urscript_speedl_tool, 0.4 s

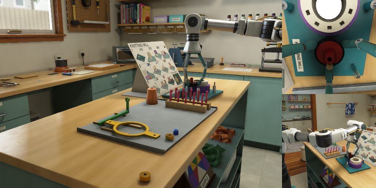R 248 238 1259, 0 100 -1, 38 -1 -92, 54, tips 0 -32 199, 29 17 199, -29 17 199. Camera 311, 0 23 97, 100 1 0

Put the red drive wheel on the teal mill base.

speedl(in_tool([0.001, -0.001, 0.022, 0.00, 0.00, 0.00]), a=5)
rq_move(198)
set_thumb([0.000, 0.000, 0.000])
set_index([0.000, 0.000, 0.000])
set_middle([0.000, 0.000, 0.000])
